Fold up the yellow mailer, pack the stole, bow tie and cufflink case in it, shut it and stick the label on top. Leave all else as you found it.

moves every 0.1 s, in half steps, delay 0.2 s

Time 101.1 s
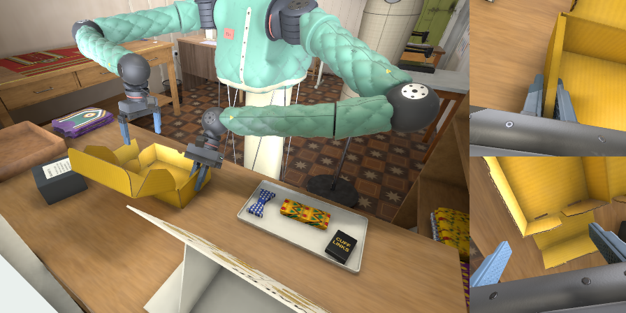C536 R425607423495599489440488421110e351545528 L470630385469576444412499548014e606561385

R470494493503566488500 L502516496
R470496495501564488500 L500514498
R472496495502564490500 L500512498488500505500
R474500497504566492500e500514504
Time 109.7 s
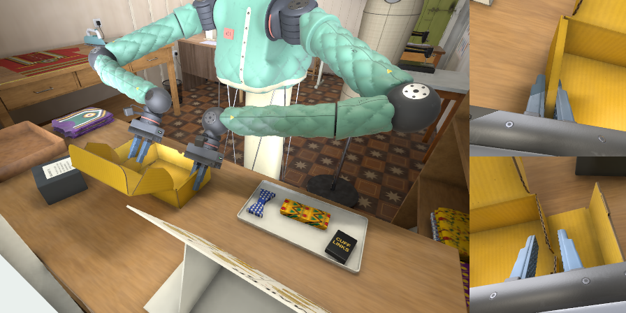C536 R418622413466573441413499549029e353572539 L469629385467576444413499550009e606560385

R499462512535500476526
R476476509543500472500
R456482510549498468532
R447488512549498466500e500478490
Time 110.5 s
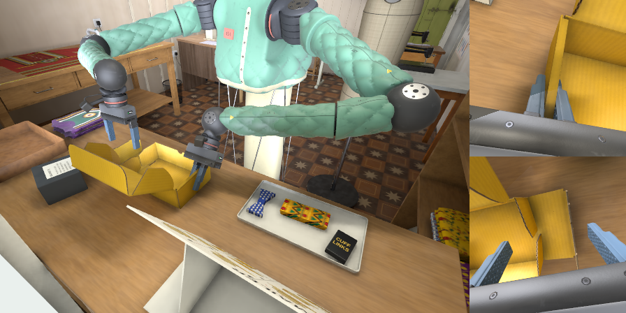C536 R409609418500599490413505549110e350559536 L469629385467576444413500550009e606560385

R504578502
R506588500500500500500
R506578498e516538491
R504546500
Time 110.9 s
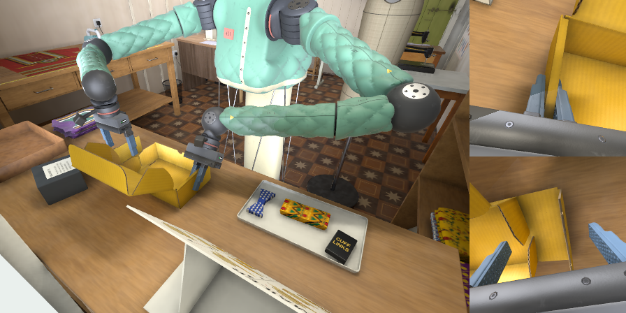C536 R407619418505600497413506550110e352564535 L469629385467576444413499550009e606560385

hold
hold
hold
R504512496
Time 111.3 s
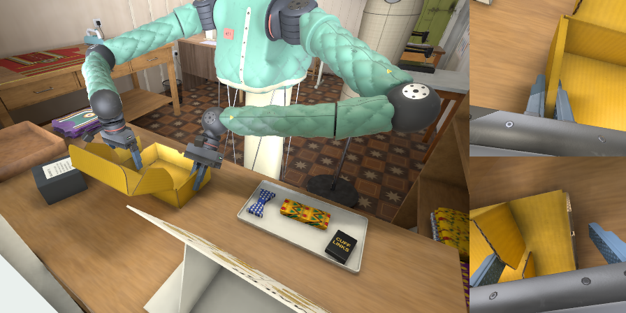C536 R408630418505600497413506550110e353569535 L469629385467576444413500550009e606560385

R510526492500498498500
R516526489
R518514491498498496500
R518504493
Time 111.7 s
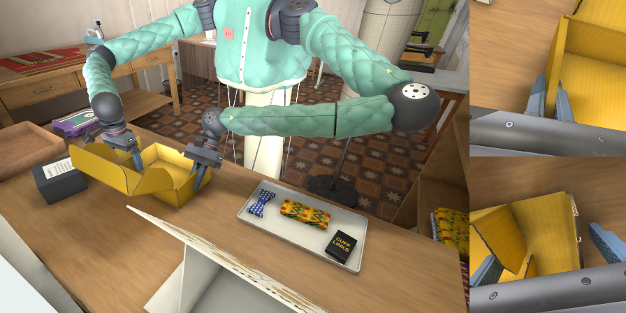C536 R409633417505600497413506549110e354571534 L469629385467576444413500550009e606560385

R514496495498500496500
R510488496496500490500
R506476498489500484500
R506462500485500479500
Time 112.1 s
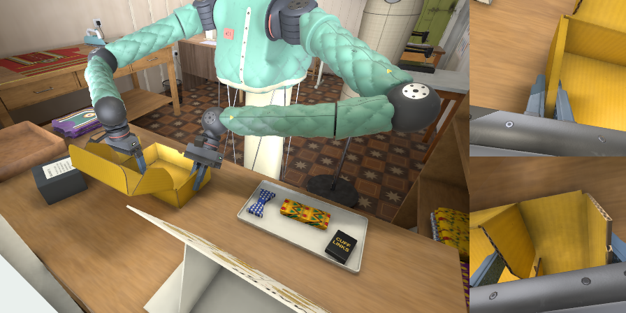C536 R412634415507600496413508549110e356573532 L469629385468576444413500550009e606560385

R508452500481500473500e488512537
R510446500475498469500
R512446499471498469500
R516448497471498471500
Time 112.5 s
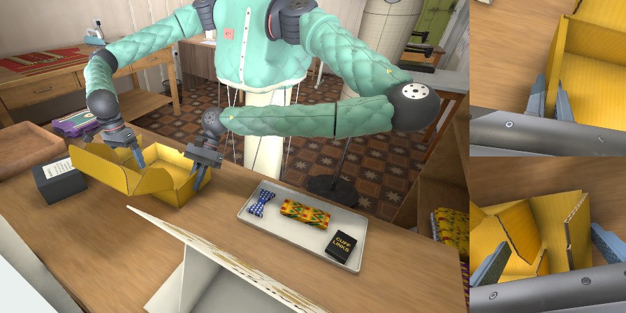C536 R413628414521597487415524547110e354574538 L469629385468576444413500550009e606560385

R520452495473498471500
R522462495473496475500
R520472495473496479494
R520480497475496481500
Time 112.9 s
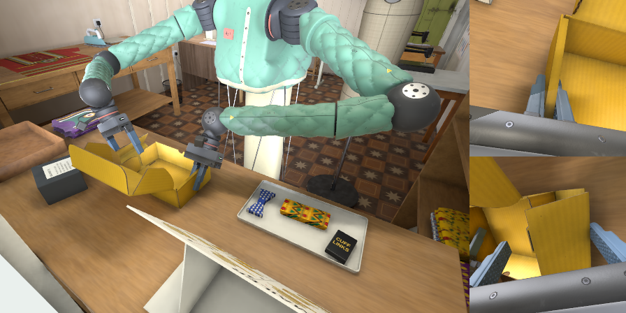C536 R416617413540586469422550538110e352579549 L469629385468576444413499550009e606560385

R522484495477496483489
R524492495481496487500
R522496493483498489494
R518500493486498493500
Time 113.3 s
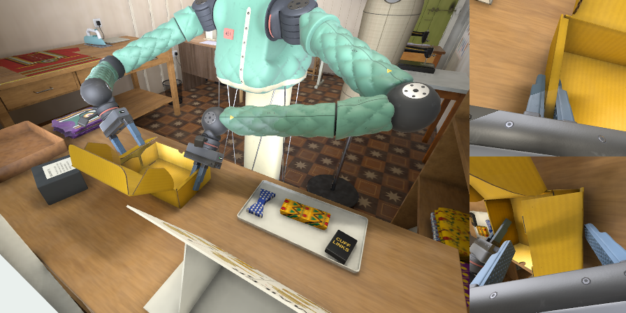C536 R420613412551574456429565526099e353587555 L469629385468576444413500550009e606560385

R514506497490498494489e508518502
R504510500
R494510504498500500485
R488512505
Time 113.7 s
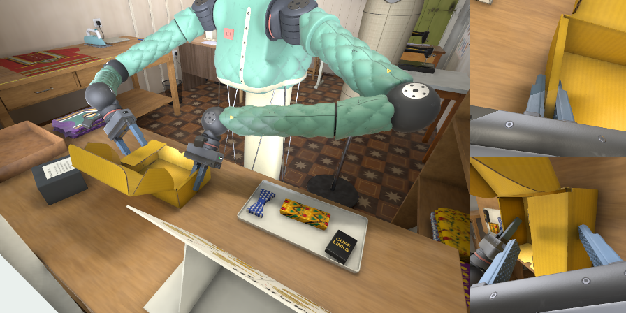C536 R424613411556566450432571518083e355591557 L469629385468577444413500550009e606560385

R490512504500500504490
R494512500507504516500
R500510498513510531500
R506508498516512541500
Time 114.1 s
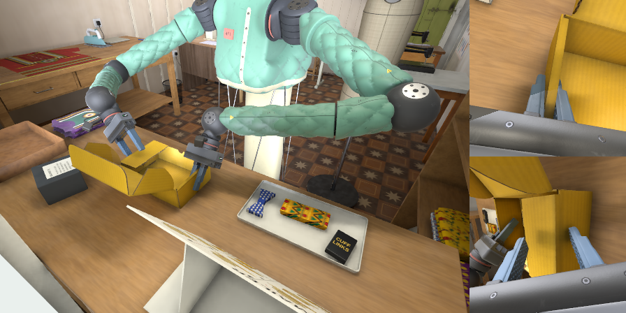C536 R422616411555566450431571518058e354592559 L469629385468577444413500550009e606560385

R506510498516514549494
R502510500514516549500
R500510500512516546496
R496514500508516546500
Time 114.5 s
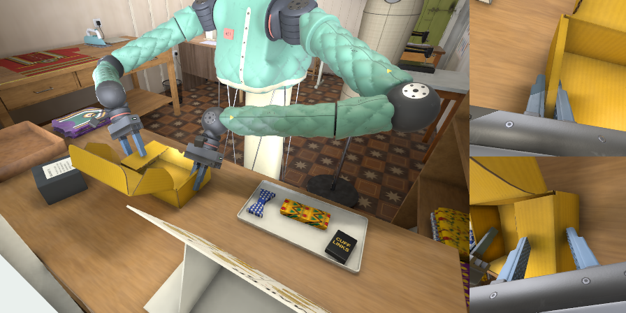C536 R422619410531583454417547530052e353583550 L469629385468577444413499550009e606560385

R494516502502514542492
R492516504498514538500
R492516504496514534490e513492467
R488514507489510531500e507498484
